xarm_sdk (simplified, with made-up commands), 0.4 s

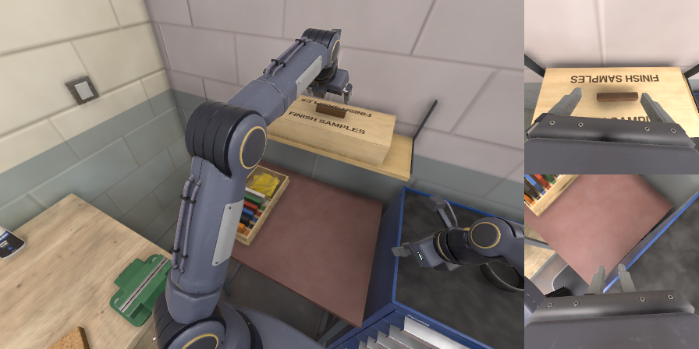R 442 -151 253, 28 32 -91, 76 -65 0, 24. L 708 171 483, 70 -5 -72, -9 -100 -3, 108. Base. Camera 45 39 777, 62 34 -70, 48 -88 0
right.set_servo_cartesian([441.5, -150.8, 253.1, 179.9, -24.8, 49.2])
right.set_gripper_position(183)
left.set_servo_cartesian([708.1, 171.3, 483.2, -177.9, -44.3, -6.9])
left.set_gripper_position(837)
base.move(0.0, 0.0, 0.0)

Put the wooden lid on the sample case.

right.set_servo_cartesian([441.7, -151.0, 253.0, 180.0, -24.8, 49.2])
left.set_servo_cartesian([729.0, 155.1, 466.5, -180.1, -46.8, 0.3])
left.set_gripper_position(846)
